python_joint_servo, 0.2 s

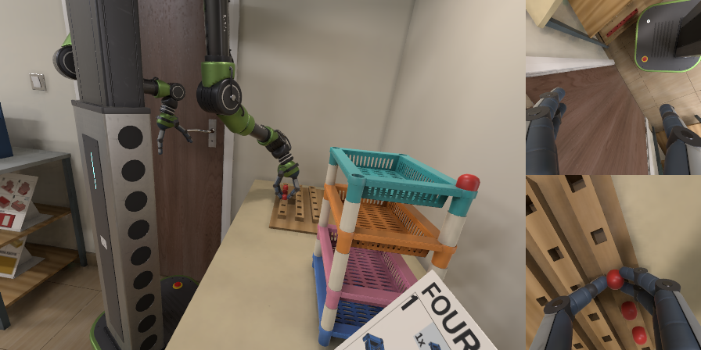R joints -2 -3 72 -44 -65 -87, 422 -280 44, 0 0 -100, -28 96 0, 14, tips 0 -15 144, 12 16 146, -12 16 146. L joints -6 -39 125 0 -109 0, 208 208 191, 29 -3 -96, -95 9 -29, 126, tips 0 75 145, 12 -74 147, -12 -74 147. Torso joints 841. Base. Camera -393 -796 437, 75 59 -31, 64 -76 8
right.servo_j([-0.030, -0.056, 1.256, -0.762, -1.129, -1.515])
right.gripper.move(0.014)
right.move_thumb(0.000, -0.015, 0.144)
right.move_index(0.012, 0.016, 0.146)
right.move_middle(-0.012, 0.016, 0.146)
left.servo_j([-0.099, -0.686, 2.184, 0.003, -1.898, 0.001])
left.gripper.move(0.126)
left.move_thumb(0.000, 0.075, 0.145)
left.move_index(0.012, -0.074, 0.147)
left.move_middle(-0.012, -0.074, 0.147)
torso.move(0.841)
base.move(0.000, 0.000, 0.000)

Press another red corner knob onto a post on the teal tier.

right.servo_j([-0.030, -0.060, 1.278, -0.756, -1.149, -1.523])
right.gripper.move(0.000)
right.move_thumb(0.000, 0.006, 0.133)
right.move_index(0.012, -0.002, 0.138)
right.move_middle(-0.012, -0.003, 0.138)
